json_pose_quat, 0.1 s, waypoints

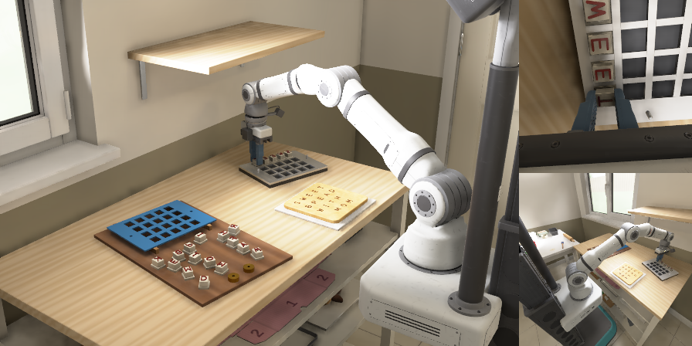R 738 -224 36, 0 -1 -100, -94 34 0, 22. Base. Camera -370 1370 834, 52 -76 -40, -82 -57 0
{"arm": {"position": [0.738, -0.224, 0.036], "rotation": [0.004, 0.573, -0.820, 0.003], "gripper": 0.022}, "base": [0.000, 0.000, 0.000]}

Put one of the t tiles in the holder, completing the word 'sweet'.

{"arm": {"position": [0.738, -0.224, 0.032], "rotation": [0.003, 0.577, -0.817, 0.001], "gripper": 0.032}}
